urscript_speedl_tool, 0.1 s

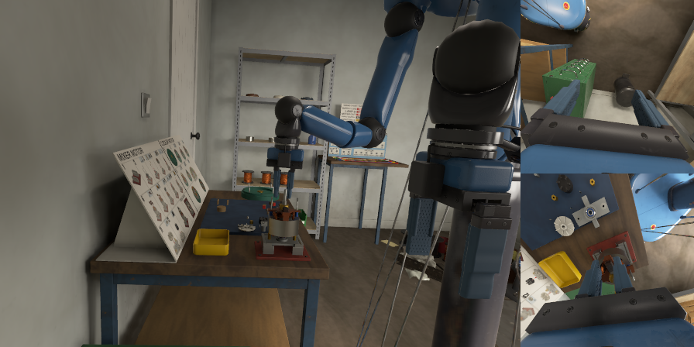R 74 197 883, 0 100 0, 99 0 -16, 24. L 219 150 355, 0 100 0, 7 0 -100, 94. Base. Camera 350, 1 16 99, 100 -6 0

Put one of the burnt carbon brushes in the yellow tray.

speedl(in_tool([-0.038, 0.007, 0.037, 0.00, -0.03, -0.59]), a=5) # right
rq_move(189) # right
speedl(in_tool([0.000, 0.000, 0.000, 0.00, 0.00, 0.00]), a=5) # left
rq_move(0) # left
set_base([0.000, 0.000, 0.00])
